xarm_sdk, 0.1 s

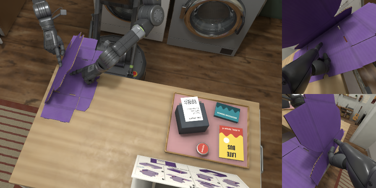R 415 -114 839, 1 38 -92, 98 18 8, 0, tips 31 82 86, 28 143 98, 6 41 64, -9 38 58, -21 37 54. L 510 58 804, -1 8 -100, -20 98 8, 2, tips 31 -79 84, 29 -150 87, 6 -41 63, -10 -38 58, -22 -37 55. Base. Camera 1189 370 1988, -48 -5 -87, -19 98 5
right.set_servo_cartesian([415.2, -114.0, 839.4, 174.9, -22.0, 102.1])
right.set_gripper_position(0)
right.move_thumb(31.1, 82.3, 85.9)
right.move_index(27.6, 142.7, 98.2)
right.move_middle(5.5, 40.7, 63.6)
right.move_ring(-9.4, 38.1, 58.3)
right.move_little(-21.3, 37.4, 54.4)
left.set_servo_cartesian([509.7, 58.2, 803.7, 175.6, 0.3, -168.5])
left.set_gripper_position(16)
left.move_thumb(30.5, -78.7, 83.8)
left.move_index(28.6, -150.3, 87.4)
left.move_middle(6.1, -40.7, 62.9)
left.move_ring(-10.2, -37.9, 58.3)
left.move_little(-22.2, -37.5, 54.9)
base.move(0.0, 0.0, 0.0)

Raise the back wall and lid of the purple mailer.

right.set_servo_cartesian([414.9, -108.5, 838.8, 181.3, -13.9, 103.0])
right.move_thumb(31.1, 83.0, 86.9)
right.move_index(36.1, 142.6, 96.9)
right.move_ring(-9.5, 38.0, 58.4)
right.move_little(-21.0, 36.8, 55.0)
left.set_servo_cartesian([504.2, 62.7, 787.8, 171.3, 0.1, -169.7])
left.set_gripper_position(0)
left.move_thumb(30.2, -76.6, 86.8)
left.move_index(36.6, -140.5, 99.4)
left.move_middle(5.4, -40.4, 64.1)
left.move_ring(-9.5, -37.8, 58.4)
left.move_little(-22.1, -37.5, 54.9)
base.move(-0.1, 0.0, 0.0)
